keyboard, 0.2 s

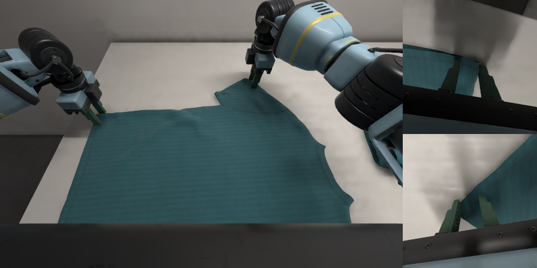R 185 412 491, 0 100 1, 0 1 -100, 33. L -312 410 331, 0 100 1, 0 -1 100, 33. Base. Head 0 57. Camera 1229, 0 84 54, 100 0 0

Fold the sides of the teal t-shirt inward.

R> f2 x10 L> f2 x10
